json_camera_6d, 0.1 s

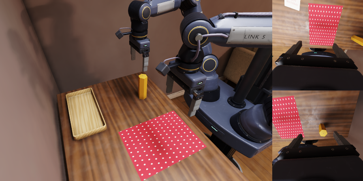R 13 -131 743, 0 78 62, -44 -56 70, 110. L 141 31 512, 1 77 63, -41 -57 71, 110. Base. Camera 1463, 0 -77 -63
{"right": {"position": [0.013, -0.131, 0.743], "rotation": [-0.899, 0.270, -0.344, -0.438, -0.562, 0.702], "gripper": 0.110}, "left": {"position": [0.141, 0.031, 0.512], "rotation": [-0.911, 0.265, -0.315, -0.412, -0.574, 0.708], "gripper": 0.110}, "base": [0.000, 0.000, 0.000]}

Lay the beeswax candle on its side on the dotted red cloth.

{"right": {"position": [0.017, -0.133, 0.760], "rotation": [-0.864, 0.241, -0.443, -0.501, -0.514, 0.697], "gripper": 0.090}, "left": {"position": [0.155, 0.045, 0.515], "rotation": [-0.949, 0.205, -0.238, -0.314, -0.598, 0.737], "gripper": 0.070}, "base": [0.000, 0.000, 0.000]}
